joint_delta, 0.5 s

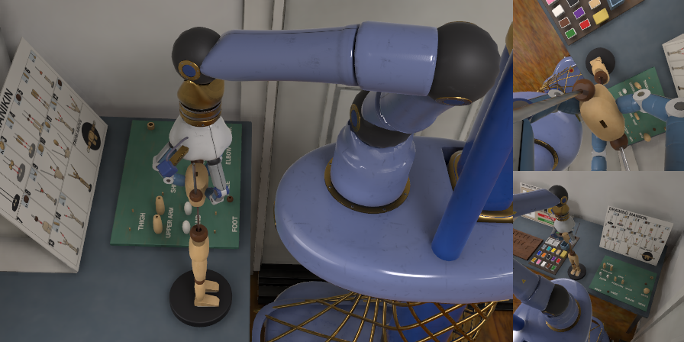R joints -102 38 -105 123 40 73 38, 361 122 351, 1 4 -100, 52 -85 -3, 39, tips 0 -28 133, 26 14 132, -21 13 132. Torso joints 590. Base. Camera 315 808 1160, -4 -66 -75, -100 1 5

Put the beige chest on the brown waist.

R543506583548545422476485t500507496i485492492m511500496
